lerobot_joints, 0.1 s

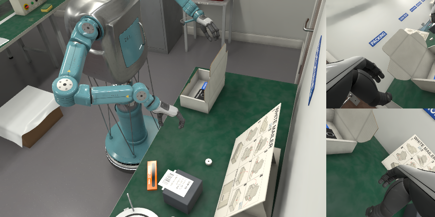R joints 55 73 -67 111 55 -44 30, 476 -336 912, 0 0 -100, 96 28 0, 66, tips 15 6 124, 21 87 125, 4 88 126. L joints 15 70 -28 126 24 -20 37, 483 238 1001, 52 -25 -82, -67 46 -57, 39, tips 15 -20 124, 21 -74 125, 4 -73 126. Torso joints 338. Base. Camera 907 -1127 1880, -36 62 -69, 91 41 -10
{"right_j1.pos": 54.6, "right_j2.pos": 73.4, "right_j3.pos": -67.3, "right_j4.pos": 111.3, "right_j5.pos": 55.2, "right_j6.pos": -44.4, "right_j7.pos": 30.4, "right_grip.pos": 69, "right_thumb_x.pos": 15.3, "right_thumb_y.pos": 6.1, "right_thumb_z.pos": 124.4, "right_index_x.pos": 21.3, "right_index_y.pos": 86.9, "right_index_z.pos": 125.5, "right_middle_x.pos": 3.6, "right_middle_y.pos": 87.5, "right_middle_z.pos": 125.7, "left_j1.pos": 14.7, "left_j2.pos": 70.1, "left_j3.pos": -28.2, "left_j4.pos": 126.2, "left_j5.pos": 23.8, "left_j6.pos": -19.8, "left_j7.pos": 37.4, "left_grip.pos": 41, "left_thumb_x.pos": 15.1, "left_thumb_y.pos": -19.9, "left_thumb_z.pos": 124.1, "left_index_x.pos": 21.3, "left_index_y.pos": -74.2, "left_index_z.pos": 125.2, "left_middle_x.pos": 4.4, "left_middle_y.pos": -73.3, "left_middle_z.pos": 125.8, "t1.pos": 338.0, "forward.pos": 0.0, "left.pos": 0.0, "turn_left.pos": 0.0}

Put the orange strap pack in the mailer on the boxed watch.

{"right_j1.pos": 54.4, "right_j2.pos": 78.5, "right_j3.pos": -67.5, "right_j4.pos": 104.5, "right_j5.pos": 70.1, "right_j6.pos": -37.6, "right_j7.pos": 12.1, "right_grip.pos": 69, "right_thumb_x.pos": 15.4, "right_thumb_y.pos": 6.2, "right_thumb_z.pos": 124.4, "right_index_x.pos": 21.3, "right_index_y.pos": 87.1, "right_index_z.pos": 125.5, "right_middle_x.pos": 3.7, "right_middle_y.pos": 87.7, "right_middle_z.pos": 125.7, "left_j1.pos": 14.7, "left_j2.pos": 70.1, "left_j3.pos": -28.2, "left_j4.pos": 126.3, "left_j5.pos": 23.8, "left_j6.pos": -19.9, "left_j7.pos": 37.4, "left_grip.pos": 41, "left_thumb_x.pos": 15.0, "left_thumb_y.pos": -20.0, "left_thumb_z.pos": 124.1, "left_index_x.pos": 21.3, "left_index_y.pos": -74.3, "left_index_z.pos": 125.2, "left_middle_x.pos": 4.5, "left_middle_y.pos": -73.4, "left_middle_z.pos": 125.7, "t1.pos": 338.0, "forward.pos": 0.0, "left.pos": -0.1, "turn_left.pos": 0.0}
